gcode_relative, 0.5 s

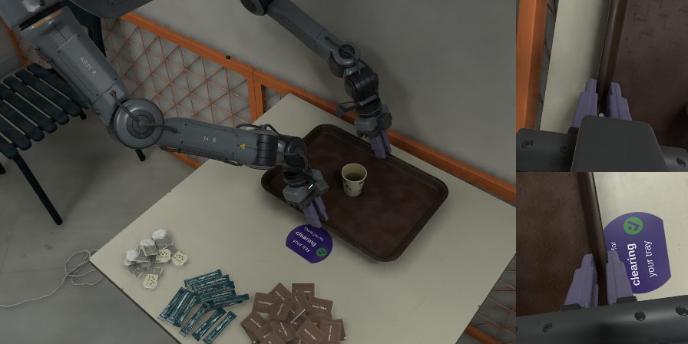R 450 96 796, 43 6 -90, 10 -99 -1, 16. L 418 385 796, 43 3 -90, 12 -99 2, 16. Base. Camera 985 -500 1879, -52 41 -75, 68 73 -7

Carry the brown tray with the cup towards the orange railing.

T1 G91 G1 X3.2 Y3.2 Z-20.1 A0.3 B-0.1 C-0.5 S0.0
T2 G91 G1 X4.9 Y3.4 Z-18.6 A-0.1 B-0.1 C-0.6 S0.0
